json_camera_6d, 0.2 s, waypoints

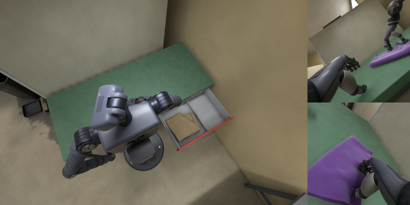R -219 43 1424, -2 37 93, -97 -24 7, 67, tips 14 7 124, 21 89 126, 4 90 125, -12 84 122, -28 86 109. L -390 271 1278, -19 -38 91, 16 90 41, 56, tips 15 -11 124, 21 -82 125, 4 -82 125, -13 -83 121, -28 -85 109. Base. Camera 2183, 1 -38 -92
{"right": {"position": [-0.219, 0.043, 1.424], "rotation": [-0.245, 0.897, -0.367, -0.969, -0.236, 0.071], "gripper": 0.067, "thumb": [0.014, 0.007, 0.124], "index": [0.021, 0.089, 0.126], "middle": [0.004, 0.090, 0.125], "ring": [-0.012, 0.084, 0.122], "little": [-0.028, 0.086, 0.109]}, "left": {"position": [-0.390, 0.271, 1.278], "rotation": [0.968, -0.226, 0.112, 0.163, 0.898, 0.408], "gripper": 0.056, "thumb": [0.015, -0.011, 0.124], "index": [0.021, -0.082, 0.125], "middle": [0.004, -0.082, 0.125], "ring": [-0.013, -0.083, 0.121], "little": [-0.028, -0.085, 0.109]}, "base": [0.000, 0.000, 0.000]}

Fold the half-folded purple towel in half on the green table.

{"right": {"position": [-0.215, 0.050, 1.424], "rotation": [-0.284, 0.886, -0.367, -0.959, -0.270, 0.089], "gripper": 0.086, "thumb": [0.015, -0.004, 0.124], "index": [0.021, 0.098, 0.125], "middle": [0.004, 0.098, 0.125], "ring": [-0.012, 0.098, 0.122], "little": [-0.028, 0.098, 0.105]}, "left": {"position": [-0.390, 0.271, 1.278], "rotation": [0.968, -0.226, 0.112, 0.163, 0.898, 0.408], "gripper": 0.056, "thumb": [0.015, -0.011, 0.124], "index": [0.021, -0.083, 0.125], "middle": [0.004, -0.082, 0.125], "ring": [-0.013, -0.082, 0.122], "little": [-0.027, -0.085, 0.109]}, "base": [0.000, 0.000, 0.000]}
